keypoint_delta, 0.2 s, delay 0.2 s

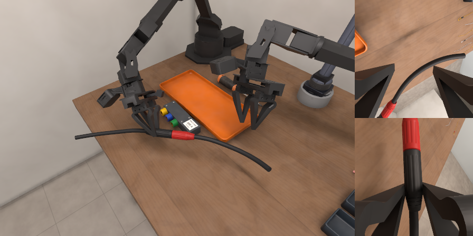R -83 444 388, 29 74 -61, -20 -58 -79, 20. L 146 402 375, -18 85 -50, 25 -45 -86, 51. Camera 1346, -4 71 70, 100 5 0

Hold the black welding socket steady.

R534512463497464452507464477 L492510499481453468494485460
